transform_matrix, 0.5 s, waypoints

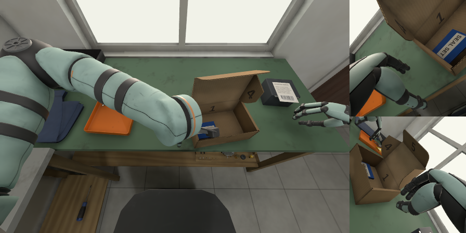R 388 -389 921, 27 33 -91, 58 70 42, 13, tips 13 27 104, 18 52 106, 3 52 105. L 360 -10 884, -20 -4 -98, -97 -11 20, 68, tips 13 1 105, 17 -79 107, 4 -80 105. Base. Head 0 45. Camera 189 -3 1263, 52 0 -85, 0 -100 0
right matrix: -0.772 0.576 0.269 0.388 0.635 0.699 0.329 -0.389 0.001 0.425 -0.905 0.921; gripper: 0.013; thumb: 0.013 0.027 0.104; index: 0.018 0.052 0.106; middle: 0.003 0.052 0.105
left matrix: 0.118 -0.973 -0.197 0.360 -0.993 -0.113 -0.036 -0.010 0.013 0.200 -0.980 0.884; gripper: 0.068; thumb: 0.013 0.001 0.105; index: 0.017 -0.079 0.107; middle: 0.004 -0.080 0.105
base: 0.000 0.000 0.000
head: 0.000 0.788

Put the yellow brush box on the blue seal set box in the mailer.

right matrix: -0.772 0.576 0.268 0.389 0.635 0.699 0.328 -0.388 0.001 0.424 -0.906 0.921; thumb: 0.013 0.026 0.104
left matrix: -0.446 -0.890 -0.093 0.476 -0.894 0.448 0.007 0.132 0.035 0.087 -0.996 0.862; index: 0.017 -0.083 0.105; middle: 0.004 -0.079 0.105
